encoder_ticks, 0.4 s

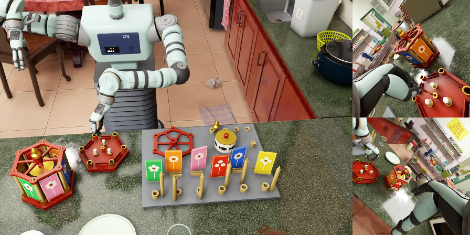R joints 146 117 -94 130 -113 104 -170, 387 -341 353, 0 0 -100, 100 0 0, 81, tips 13 -10 103, 18 89 104, 3 90 105. L joints 89 27 -57 86 80 -89 69, 577 -70 148, 0 0 -100, -85 53 0, 6, tips 18 -32 103, 18 -47 103, 4 -54 105. Torso joints 176. Base. Camera 1485 156 1036, -73 6 -68, 8 100 0
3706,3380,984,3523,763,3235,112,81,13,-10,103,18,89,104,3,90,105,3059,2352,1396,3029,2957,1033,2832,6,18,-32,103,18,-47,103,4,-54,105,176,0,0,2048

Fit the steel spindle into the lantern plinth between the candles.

3706,3380,983,3523,763,3234,112,81,13,-10,103,18,89,104,3,90,105,3055,2346,1394,3026,2946,1040,2831,0,18,-37,102,17,-43,102,4,-55,105,176,0,0,2048
